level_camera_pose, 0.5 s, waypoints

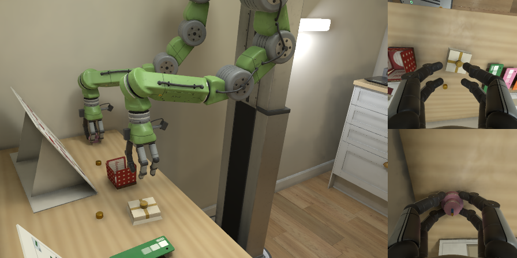R -392 606 1262, 0 100 0, 59 0 -81, 23, tips 19 -19 145, 18 20 145, -18 19 145, -18 -19 145. L -121 496 832, 7 99 -10, 58 -12 -81, 37, tips 18 27 146, 18 -26 146, -18 -26 146, -18 26 146. Base. Camera 625, 2 39 92, 100 -6 0
R402652566500600500559500419023t500500500i500500500m500500500r500500500 L470624458507599490558488419037t500500500i500500500m500500500r500500500 B500500500

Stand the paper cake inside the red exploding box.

R402648566500600500559500419007t499519492i500472487m500472487r500529486 Lt500500501
